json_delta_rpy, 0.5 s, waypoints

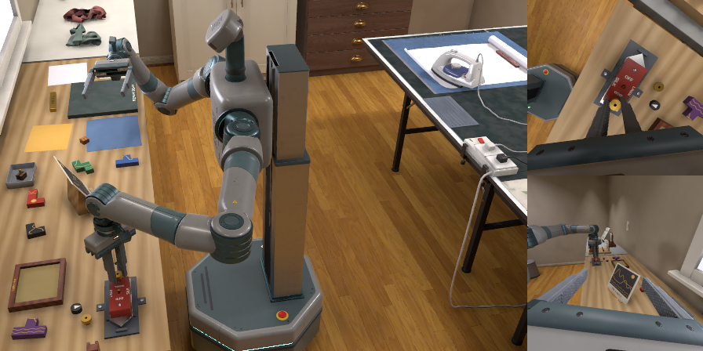R 489 -197 1082, 23 95 -23, 96 -26 -11, 128. L 459 494 876, 0 0 -100, 75 66 0, 24. Base. Camera 281 1664 2016, -15 -80 -58, -98 18 1

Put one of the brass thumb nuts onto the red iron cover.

{"right": {"position": {"x": -0.2, "y": 0.1, "z": 0.1}, "rotation": {"roll": 0.0, "pitch": -0.1, "yaw": 0.0}}, "left": {"position": {"x": -0.3, "y": -0.2, "z": -7.2}, "rotation": {"roll": 0.0, "pitch": -0.1, "yaw": -23.6}, "grip": 0.11}, "base": {"forward": 0.0, "left": 0.2, "turn_left": 0.0}}
